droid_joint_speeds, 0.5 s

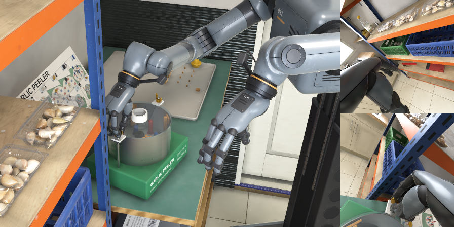R joints 49 17 -46 86 38 -66 17, 631 87 210, 3 5 -100, 73 68 6, 5, tips 17 34 123, 24 54 124, 6 58 124, -14 43 56. L joints 65 134 -65 123 -88 55 -134, 427 431 384, -1 -1 -100, -87 -50 1, 96, tips 17 13 122, 29 -106 123, 6 -107 125, -18 -107 121. Torso joints 741. Base. Camera 690 1153 958, -16 -83 -54, -98 17 3

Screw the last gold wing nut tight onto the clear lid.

[-0.03, -0.04, -0.02, -0.01, -0.16, -0.01, 0.18, 1.00, 0.000, 0.000, 0.000, 0.000, 0.000, 0.000, 0.000, 0.000, 0.000, 0.000, 0.000, 0.000, 0.00, 0.00, 0.00, 0.00, 0.00, 0.00, 0.00, 0.00, 0.000, 0.000, 0.000, 0.000, 0.000, 0.000, 0.000, 0.000, 0.000, 0.000, 0.000, 0.000, 0.000, 0.000, 0.000, 0.000]
